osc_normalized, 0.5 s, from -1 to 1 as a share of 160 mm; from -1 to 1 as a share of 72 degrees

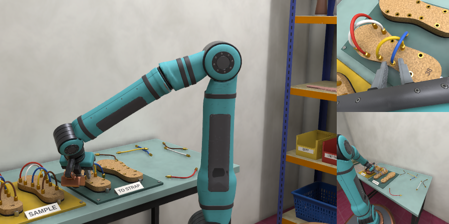R 434 273 55, 44 -46 -77, -71 -71 2, 24. Camera -980 1003 627, 77 -61 -21, -62 -79 1

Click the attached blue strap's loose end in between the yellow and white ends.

[-0.026, 0.026, 0.063, 0.019, 0.021, 0.000, 0.56]
